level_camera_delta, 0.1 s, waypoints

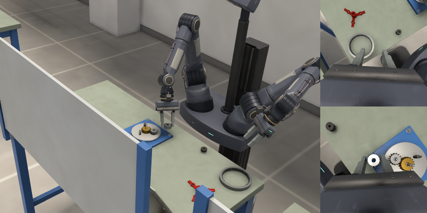R 98 1134 1632, 8 88 -46, -98 0 -18, 40. L 446 1034 1397, -57 82 -6, -12 0 99, 48. Base. Camera 1208, 3 53 85, 100 -5 0

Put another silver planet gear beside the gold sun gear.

R449489524500510500460 L500500499 B500499500
